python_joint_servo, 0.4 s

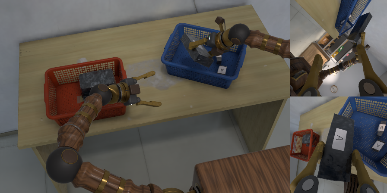R joints 115 21 73 74 105 49 72, 643 -27 217, 50 42 -75, -16 -81 -56, 77. L joints 147 56 28 105 8 -43 -123, 482 196 232, 24 -88 -41, 86 0 51, 96. Torso joints 226. Camera -302 338 1239, 60 -8 -80, -19 -98 -4
right.servo_j([2.015, 0.359, 1.281, 1.290, 1.841, 0.857, 1.249])
right.gripper.move(0.077)
left.servo_j([2.573, 0.971, 0.484, 1.830, 0.134, -0.755, -2.142])
left.gripper.move(0.096)
torso.move(0.226)

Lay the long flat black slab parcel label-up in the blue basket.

right.servo_j([1.961, 0.248, 1.265, 1.046, 1.792, 0.923, 0.844])
right.gripper.move(0.067)
left.servo_j([2.610, 1.012, 0.446, 1.802, 0.097, -0.820, -2.130])
